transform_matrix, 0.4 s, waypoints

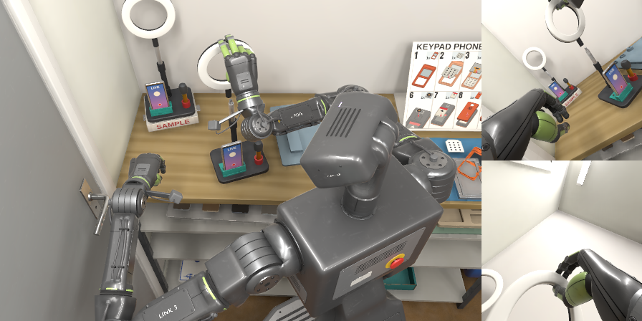R 555 34 438, 98 -17 1, -1 4 100, 17, tips 16 33 123, 24 64 125, 5 65 125, -10 43 56, -22 42 51. L 458 301 186, 37 -21 -90, -78 45 -43, 4, tips 15 -37 124, 24 -56 125, 6 -56 125, -10 -40 66, -22 -39 60. Base. Camera -313 385 1148, 57 -24 -78, -45 -89 -5
right matrix: 0.174 -0.007 0.985 0.555 0.984 0.036 -0.173 0.034 -0.034 0.999 0.013 0.438; gripper: 0.017; thumb: 0.016 0.033 0.123; index: 0.024 0.064 0.125; middle: 0.005 0.065 0.125; ring: -0.010 0.043 0.056; little: -0.022 0.042 0.051
left matrix: -0.494 -0.785 0.374 0.458 -0.870 0.449 -0.205 0.301 -0.007 -0.427 -0.904 0.186; gripper: 0.004; thumb: 0.015 -0.037 0.124; index: 0.024 -0.056 0.125; middle: 0.006 -0.056 0.125; ring: -0.010 -0.040 0.066; little: -0.022 -0.039 0.060
base: 0.000 0.000 0.000

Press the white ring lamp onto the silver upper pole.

right matrix: 0.165 0.007 0.986 0.556 0.985 0.048 -0.166 0.033 -0.049 0.999 0.001 0.433; gripper: 0.002; thumb: 0.018 0.065 0.108; index: 0.022 0.049 0.119; middle: 0.005 0.051 0.119; little: -0.021 0.042 0.050
left matrix: -0.494 -0.785 0.375 0.458 -0.870 0.449 -0.205 0.301 -0.007 -0.427 -0.904 0.186; gripper: 0.005; little: -0.021 -0.039 0.060
